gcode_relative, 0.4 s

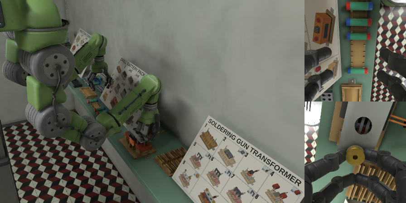R 473 -112 104, 0 0 -100, 95 30 0, 19, tips 18 -17 146, 18 18 146, -18 5 142, -18 -5 142. L 442 369 154, 0 0 -100, -100 1 0, 66, tips 18 41 146, 18 -41 146, -18 -41 146, -18 41 147. Base. Camera -44 -915 787, 49 74 -47, 85 -52 6

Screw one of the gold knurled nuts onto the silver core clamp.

T1 G91 G1 X-13.7 Y1.7 Z-0.3 A-0.1 B0.1 C-43.4 S3.4
T1 M100 (thumb) -0.4 -13.9 8.0
T1 M100 (index) 0.0 17.5 11.9
T1 M100 (middle) 0.0 10.0 7.0
T1 M100 (ring) 0.0 -10.0 7.0
T2 G91 G1 X0.0 Y0.0 Z0.0 A0.0 B0.0 C0.0 S66.5
